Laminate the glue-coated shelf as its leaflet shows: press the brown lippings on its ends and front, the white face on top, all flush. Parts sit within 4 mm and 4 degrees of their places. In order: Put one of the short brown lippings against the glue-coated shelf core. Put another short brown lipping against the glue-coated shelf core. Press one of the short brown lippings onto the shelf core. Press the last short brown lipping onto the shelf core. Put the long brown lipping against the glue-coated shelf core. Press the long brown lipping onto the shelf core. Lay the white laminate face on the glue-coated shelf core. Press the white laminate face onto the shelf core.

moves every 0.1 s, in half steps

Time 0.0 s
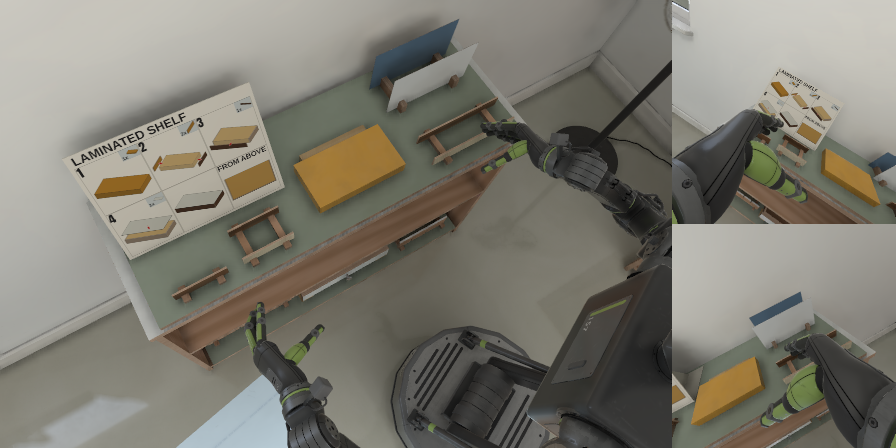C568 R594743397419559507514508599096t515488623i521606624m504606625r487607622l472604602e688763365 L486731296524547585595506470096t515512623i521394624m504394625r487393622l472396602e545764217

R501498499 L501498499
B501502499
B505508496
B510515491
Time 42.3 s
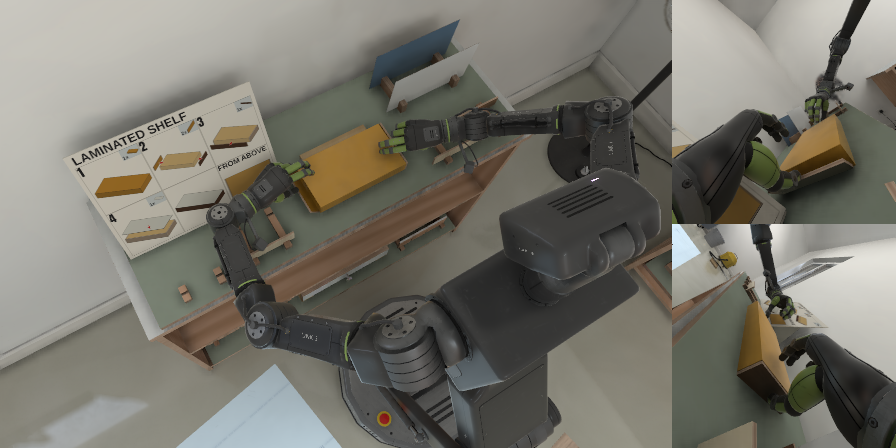C568 R549788423435572523426448457054t515513624i523581626m506581625r490540566l479539559e657726404 L490780393561561550453579461051t515485624i524419625m506419625r490460566l479461560e478754297

hold
hold
L502500496t500504500
Lt499506500
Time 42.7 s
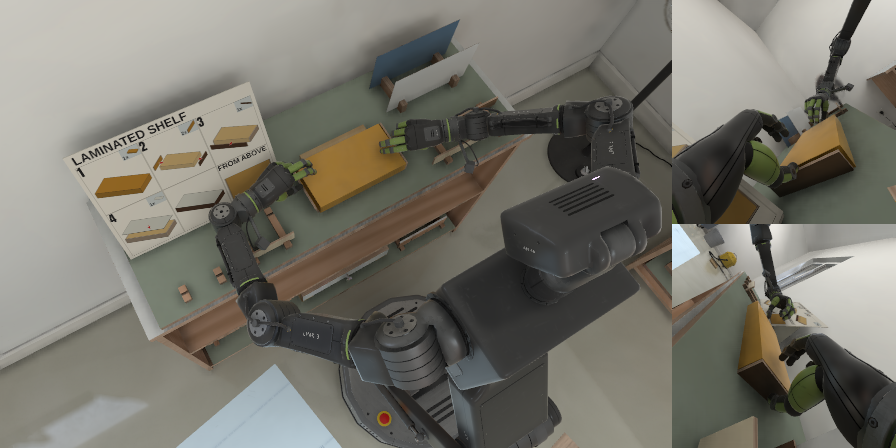C568 R549788423435572523426448457054t515513624i523581626m506581625r490540566l479539559e658726404 L491781394562560550453580462044t516478624i524419625m506419625r490460566l479461560e478755298

Lt499508500
Lt499509500
Lt500510501
Lt500511501
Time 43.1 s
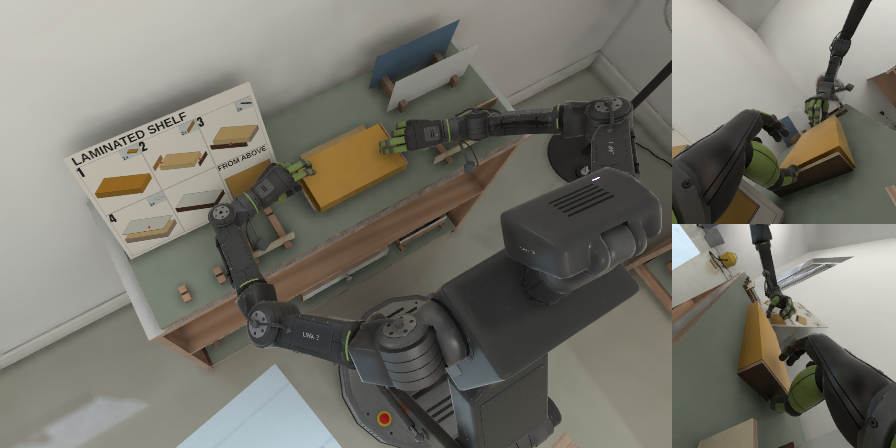C568 R549788423435572523426448457054t515513624i523581626m506581625r490540566l479539559e658726404 L490781393562560551454580462048t515482623i524419625m506419625r490460566l479461560e478755298

Lt500511501
Lt500511501
L508502502t500511500
L512500503t500511500
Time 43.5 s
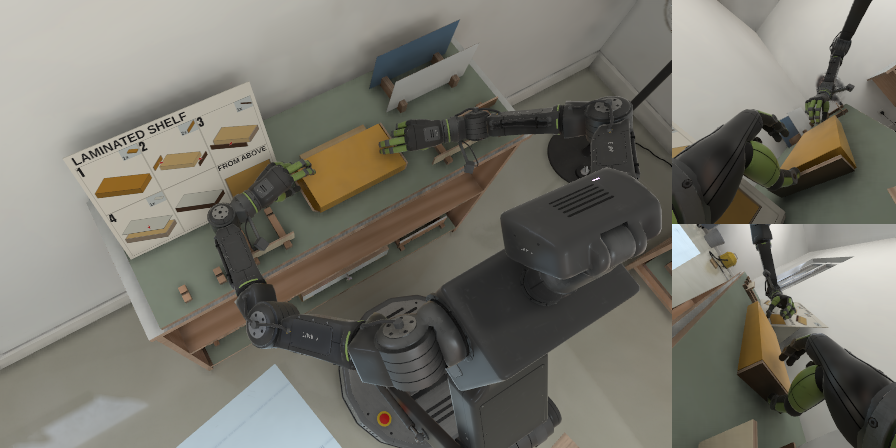C568 R549788423435572523426448457054t515513624i523581626m506581625r490540566l479539559e657726404 L490780393562560551453580462051t515485624i524419625m506419625r490460566l479461560e478755297

L515500507
L516502508t500509500
L516502508
L515502505
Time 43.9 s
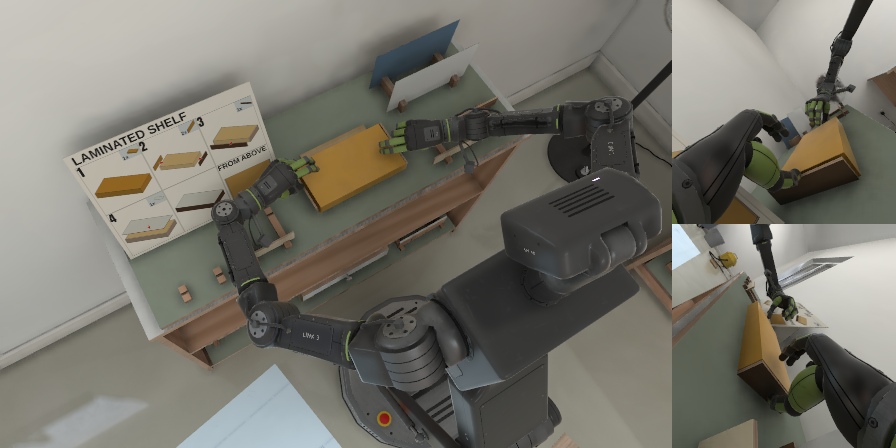C568 R549788423435572523426448457054t515513624i523581626m506581625r490540566l479539559e657726404 L493779395562560551453580462053t516487624i524419625m506419625r490460566l479461560e478755298

L514500504
L514500504
L510498502
L508496502
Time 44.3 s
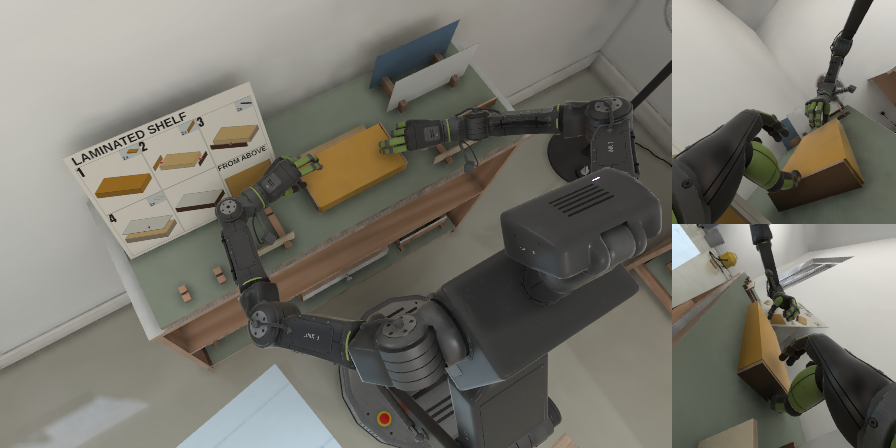C568 R549788423435572523426448457054t515513624i523581626m506581625r490540566l479539559e657726404 L494778396562560550453580462055t515490624i524419625m506419625r490460566l479461560e479755298

L503490499t500506501
L499486497
L496490494503496508500t500502500
L496496489505492518500t500497500
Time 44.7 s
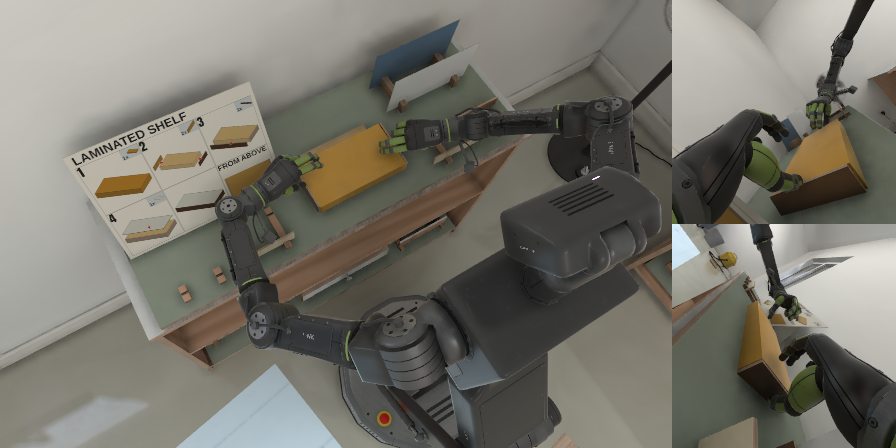C568 R549788423435572523426448457054t515513624i523581626m506581625r490540566l479539559e658726404 L494777396560561551452579462061t515495625i524419625m506419625r490460566l479461560e478755296

L495500482507490523500t500494500
L495502482509488528500t500494500
L497506483508486530500e486492454
L500508487508486530500e488492455
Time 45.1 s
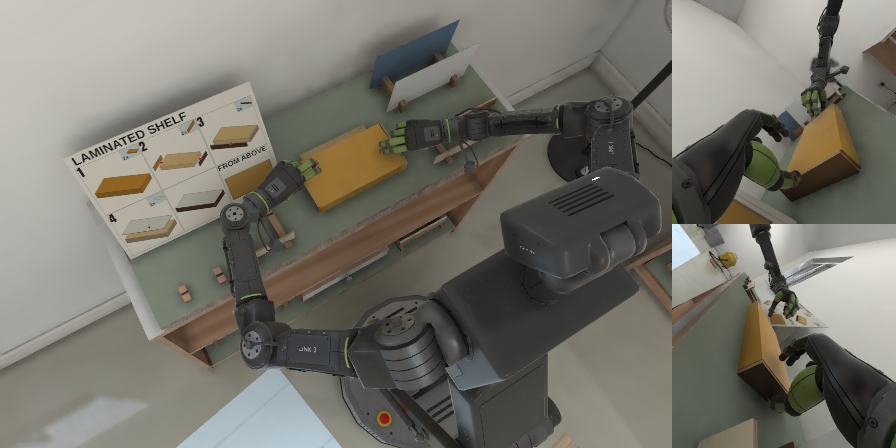C568 R549788423435572523426448457054t515513624i523581626m506581625r490540566l479539559e658726404 L493778393542569560440570461055t515489625i524419625m506419625r490460566l479461560e475754286

L505516489508488530500e493498462
L510526492509488528500e502504468
L513526495508488526500
L515526496507490523500
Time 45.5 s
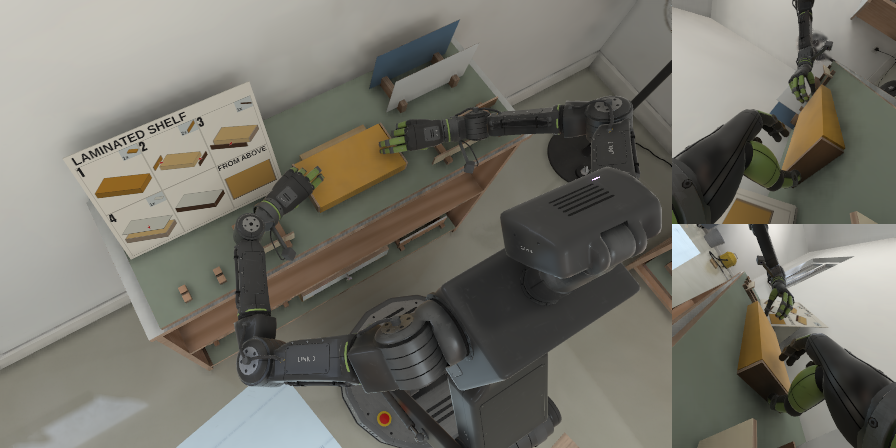C568 R549788423435572523426448457054t515513624i523581626m506581625r490540566l479539559e657726404 L493783392521571567431559458054t515488625i524419625m506419625r490460566l479461560e475754278

L512522497504494515500
L509514500502496510500
L506506501
hold
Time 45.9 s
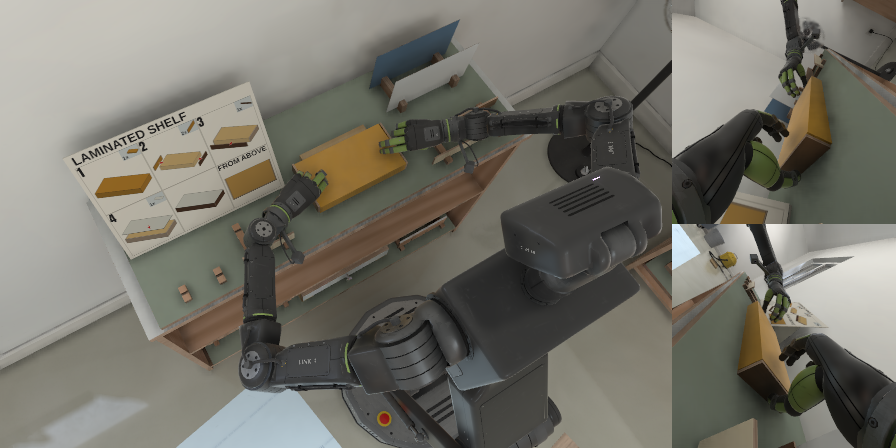C568 R549788423435572523426448457054t515513624i523581626m506581625r490540566l479539559e657726404 L495787392512572569427554457054t515488625i524419625m506419625r490460566l479461560e476755276

hold
R497498497 L508500502502500501500
R494498495 L517502506
R490500493 L519500507
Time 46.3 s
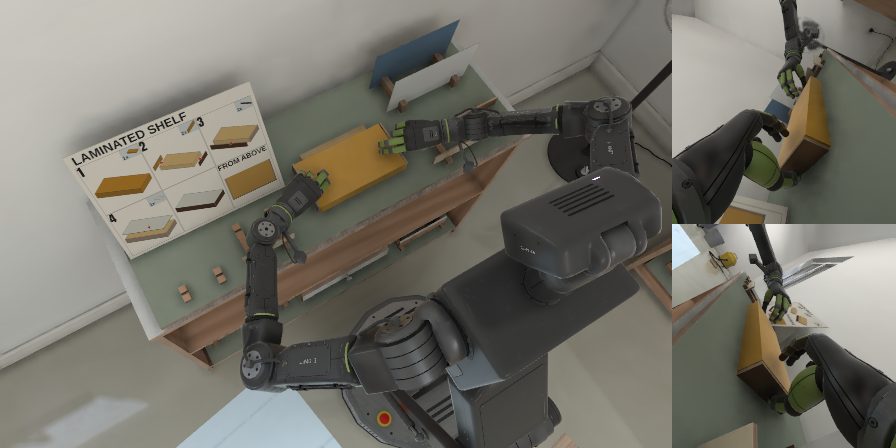C568 R548788422435572523426448457054t515513624i523581626m506581625r490540566l479539559e657726405 L497787393512571569427554457054t515488625i524419625m506419625r490460566l479461560e476756277

R489498491 L516498508
R485498489 L518498508
R482498487 L520498509500502500500t501498500
R484498488t501503501 L518498508t502494500
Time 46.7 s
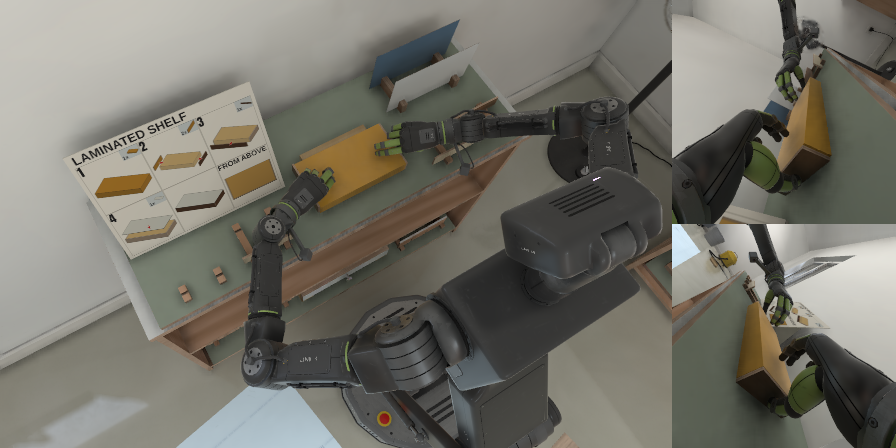C568 R546788421435573524426448457058t513508624i523581626m506581625r490540566l479539559e655727405 L499787394511571569427553457060t513494624i524419625m506419625r490460566l479461560e476756278

R489498491t503507501 L515500507t503490500
Rt504511501 Lt504486500
R494498495t505514501 Lt504484500
Rt505516501 Lt505482500
Rt506517500 Lt505480500
